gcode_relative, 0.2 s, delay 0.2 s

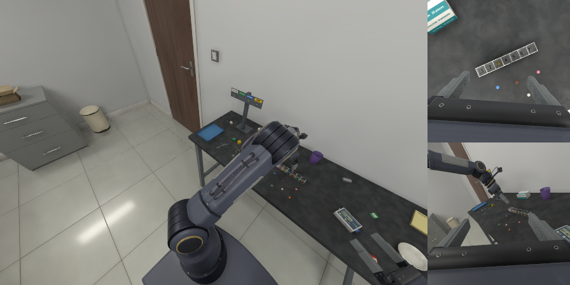R 439 -212 213, 52 85 -7, 80 -51 -31, 110. L 664 122 119, 31 -17 -94, -48 -88 0, 108. Camera 30 57 748, 49 50 -71, 71 -70 0

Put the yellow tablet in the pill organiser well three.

T2 G91 G1 X0.0 Y0.0 Z0.0 A0.0 B0.0 C0.0 S109.4
